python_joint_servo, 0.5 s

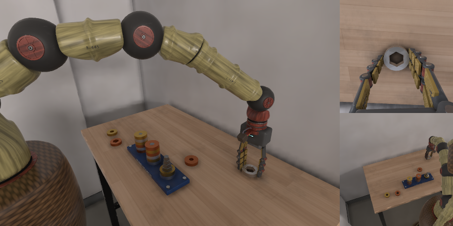R joints 39 60 18 48 0 54 -27, 642 -492 23, 0 0 -100, 21 98 0, 57. Torso joints 327. Base. Camera 3 -643 533, 70 58 -41, 62 -79 -6
arm.servo_j([0.679, 1.044, 0.316, 0.843, 0.004, 0.935, -0.474])
arm.gripper.move(0.057)
torso.move(0.327)
base.move(0.000, 0.000, 0.000)

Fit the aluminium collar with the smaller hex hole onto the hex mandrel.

arm.servo_j([0.673, 0.932, 0.365, 0.948, 0.004, 0.892, -0.468])
arm.gripper.move(0.040)
